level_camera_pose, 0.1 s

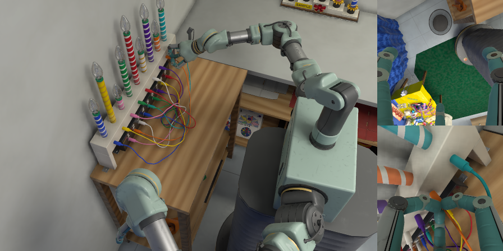R -106 1168 1187, -72 64 27, 60 77 -22, 2, tips 0 -7 129, 9 4 132, -9 4 132. L -121 940 333, 0 100 0, 27 0 96, 142, tips 0 82 147, 71 -41 147, -71 -41 147. Base. Camera 1303, -2 82 58, 100 3 0
R474792547428564527560577478002t500500500i500500500m500500500 L470735333500600500527500596142t500500500i500500500m500500500 B500500500

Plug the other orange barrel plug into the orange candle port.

R471792548428564527560577477000t500502499i490495492m510495492
